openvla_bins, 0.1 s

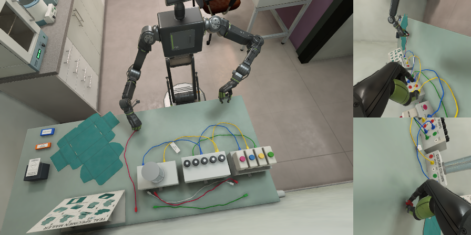R -304 86 1254, -20 68 70, 77 56 -32, 2, tips 15 35 124, 16 58 126, 7 45 64, -10 42 57, -22 42 52. L 324 -108 1102, 12 92 38, 99 -11 -5, 13, tips 15 -27 124, 15 -67 125, 6 -43 74, -10 -40 66, -21 -39 59. Base. Camera 1175, -7 -42 -91

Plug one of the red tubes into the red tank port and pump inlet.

126 116 116 128 128 127 0 128 130 127 128 126 127 128 128 128 128 128 127 128 128 128 128 128 128 128 128 128 35 128 128 128 128 128 128 128 128 128 128 128 128 128 128 128 128 128 128
